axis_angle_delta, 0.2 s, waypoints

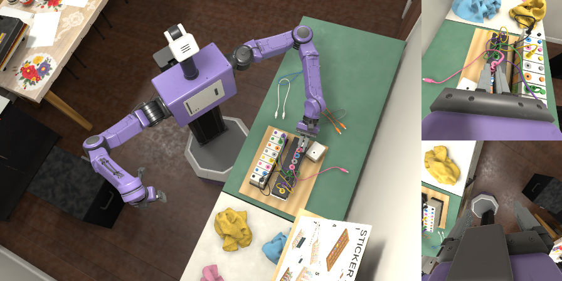R 441 -419 1209, 0 0 -100, -36 -93 0, 94. L 531 255 972, 46 -62 -63, -82 -57 -3, 12. Base. Camera 901 -167 2490, -39 6 -92, 51 84 -17

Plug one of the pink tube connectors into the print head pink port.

right position: 0.0 0.0 0.0
left position: -0.3 -1.7 -4.1; rotation: -0.71 0.34 -0.62 2.8; gripper: 0.0
base: 0.0 0.0 0.0
